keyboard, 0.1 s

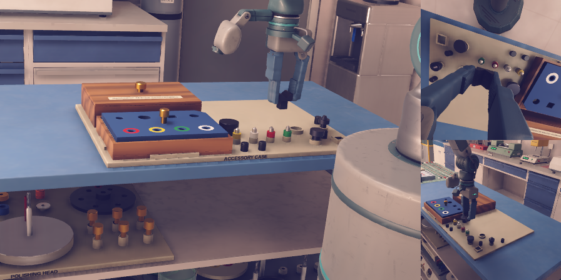R 168 346 1310, 1 100 0, -94 1 -34, 31. Base. Camera 455, 3 33 94, 100 -8 0

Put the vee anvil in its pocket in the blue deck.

> a24 s2 x10
